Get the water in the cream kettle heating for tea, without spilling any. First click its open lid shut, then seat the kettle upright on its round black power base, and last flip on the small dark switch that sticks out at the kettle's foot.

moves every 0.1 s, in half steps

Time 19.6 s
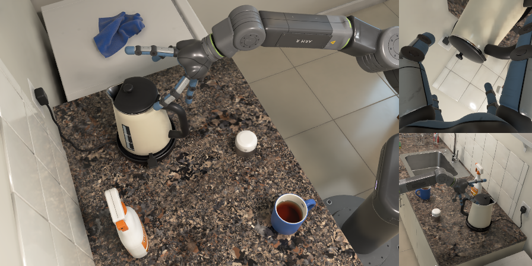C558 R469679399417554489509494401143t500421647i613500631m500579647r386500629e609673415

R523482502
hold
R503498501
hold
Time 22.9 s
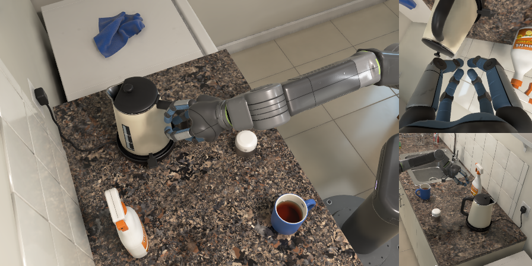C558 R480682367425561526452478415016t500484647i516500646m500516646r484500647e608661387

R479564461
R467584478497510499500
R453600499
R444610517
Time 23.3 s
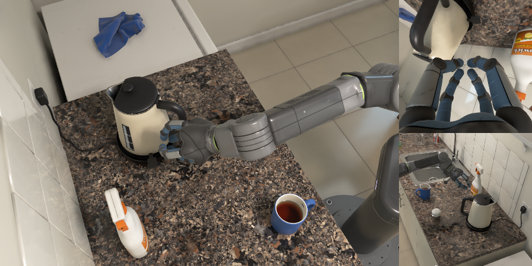C558 R476692362429563532443476421016t500484647i516500646m500516646r484500647e601669381

R437614527
R437608531
R442600531
R453580528
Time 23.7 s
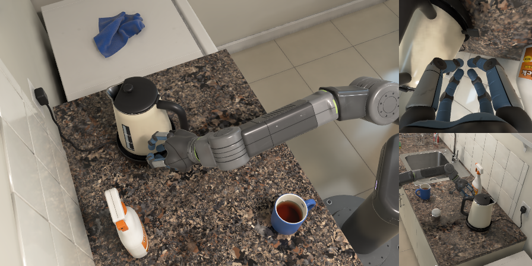C558 R466711366429563532443476421016t500484647i516500646m500516646r484500647e594680380

R465560520
R477538512
hold
hold
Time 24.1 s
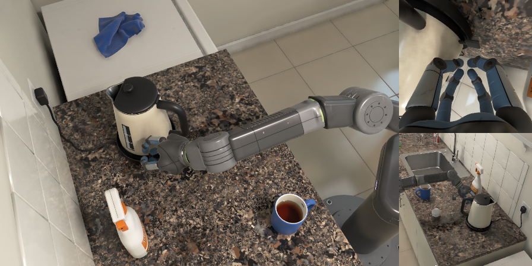C558 R460721370429563532443476421016t500484647i516500646m500516646r484500647e591686379

R500502500
hold
hold
R498514505
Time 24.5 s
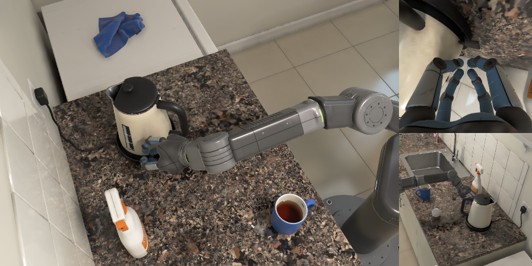C558 R460721370429563532443476421016t500484647i516500646m500516646r484500647e591686379

R498526510
R497536513
R498534510
R498532505
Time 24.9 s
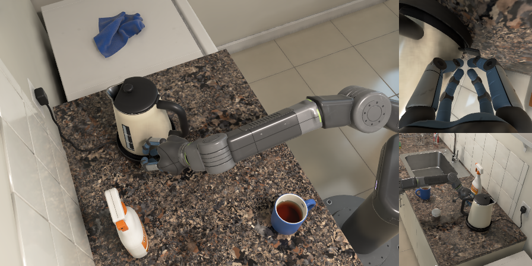C558 R459726371429563532443476421016t500484647i516500646m500516646r484500647e591687381

R500530500
R501528497e500498491
R500526500i501500501e505490478
R499518503i505499503e505490475
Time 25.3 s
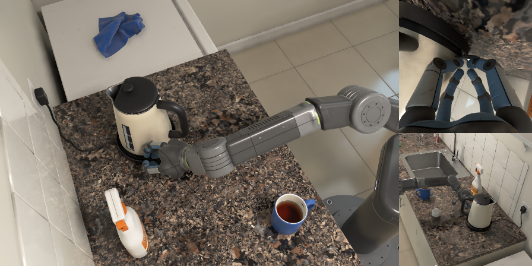C558 R459731371429563532443476421016t500484647i515500646m500516646r484500647e591687380

Ri502500502
Ri505499503
Ri507497503
Ri509496503
Ri510495502
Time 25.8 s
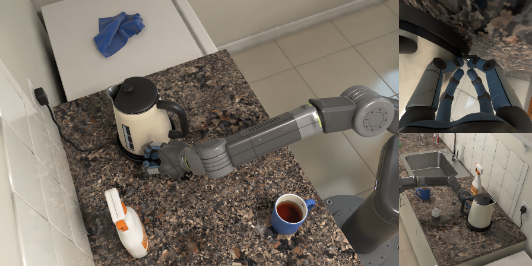C558 R459731371429563532443476421016t500484647i515501647m500516646r484500647e591686378

R500496500i511494502
R502484495i511493502
R506462490i510493503
R513438480i506495503
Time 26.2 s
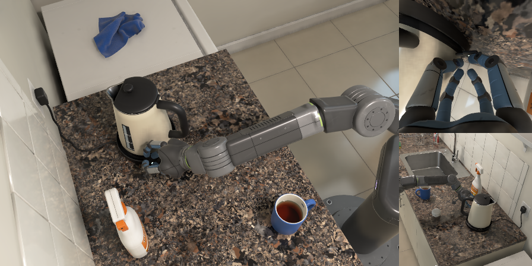C558 R460728371429563532443476421016t500484647i524494648m500516646r484500647e592685378

R528420471i497502500
R546412457i492505498
R563414447i492506498e547422486
R572414442e560412468
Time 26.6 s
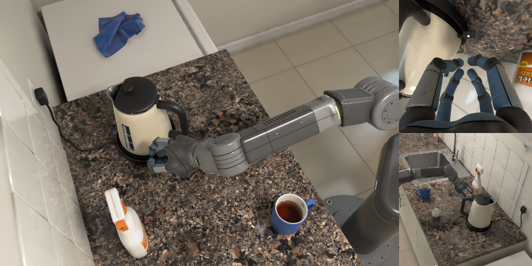C558 R467713363429563532443476421016t500484647i518499647m500516646r484500647e596676376

R571420445i497502499e565416459
R565426452e561430461
R553442463e547450470
R539456471
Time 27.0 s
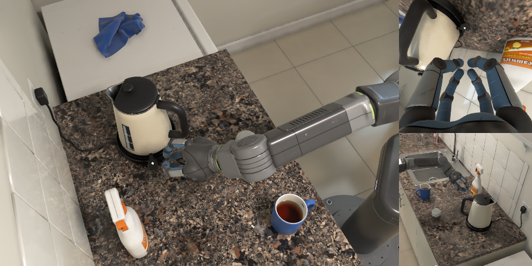C558 R478702355429563532443476421016t500484647i516500647m500516646r484500647e607663370

R525474483
R513486491
hold
hold
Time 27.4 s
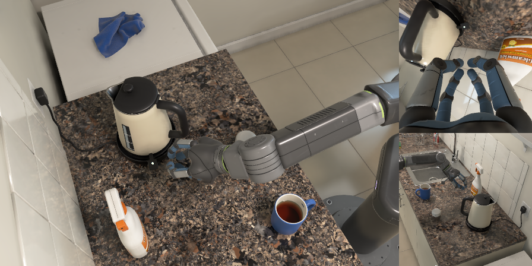C558 R480699354429563532443476421016t500484647i516500647m500516646r484500647e609661369

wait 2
Rt500497501i503500501m500503501r497500501
Rt500480506i520500506m500520506r480500506
Rt500457506i545500506m500545506r455500506
Rt500443501i561500500m500561500r439500500
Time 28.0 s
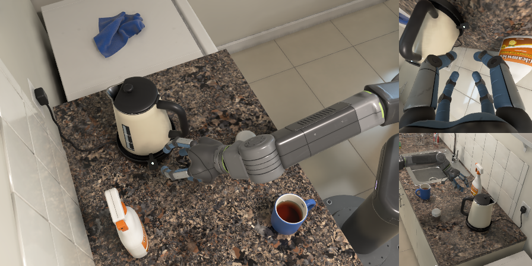C558 R480699354429563532443476421070t500456653i542500654m500542653r458500653e609661369

Rt500449495i553500495m500553495r446500495
Rm500534493r466500493
Rt500485495i515500495
Rt500495498
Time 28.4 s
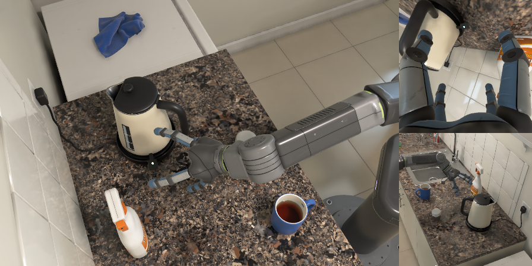C558 R480699354429563532443476421150t500415647i585500647m500585647r415500647e609661369

hold
hold
hold
hold
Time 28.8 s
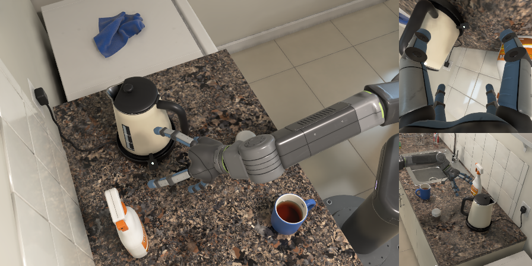C558 R480699354429563532443476421150t500414646i586500647m500586647r414500647e609661369

hold
hold
hold
hold
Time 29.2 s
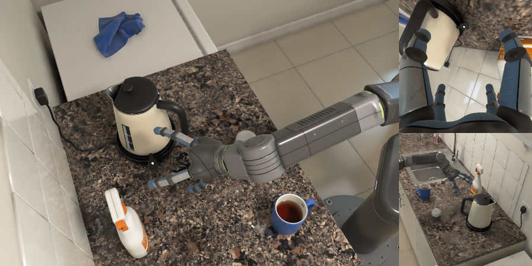C558 R480699354429563532443476421150t500414646i586500647m500586647r414500647e609661369

hold
hold
hold
hold
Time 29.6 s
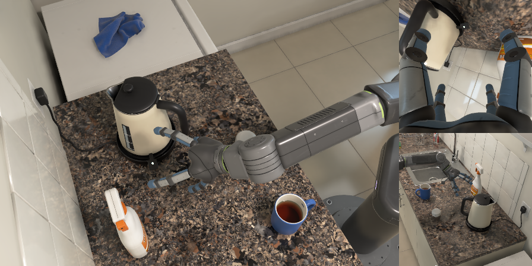C558 R480699354429563532443476421150t500414646i586500647m500586647r414500647e609661369

done
